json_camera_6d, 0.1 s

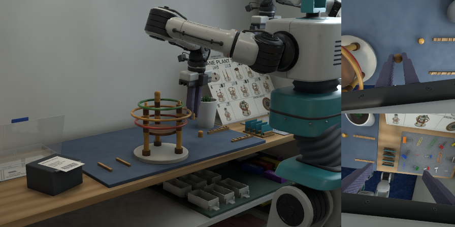R 378 -225 1897, -1 97 25, 78 -15 61, 128. L 80 3 1731, -7 95 31, 68 -18 71, 20. Base. Camera 552, 0 -97 -25
{"right": {"position": [0.378, -0.225, 1.897], "rotation": [-0.626, -0.195, 0.755, 0.780, -0.150, 0.608], "gripper": 0.128}, "left": {"position": [0.080, 0.003, 1.731], "rotation": [-0.733, -0.264, 0.627, 0.677, -0.183, 0.713], "gripper": 0.020}, "base": [0.000, 0.000, 0.000]}

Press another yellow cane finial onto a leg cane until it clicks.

{"right": {"position": [0.377, -0.225, 1.897], "rotation": [-0.626, -0.195, 0.755, 0.780, -0.151, 0.608], "gripper": 0.128}, "left": {"position": [0.078, -0.031, 1.691], "rotation": [-0.716, -0.257, 0.650, 0.696, -0.178, 0.696], "gripper": 0.000}, "base": [0.000, 0.000, 0.000]}
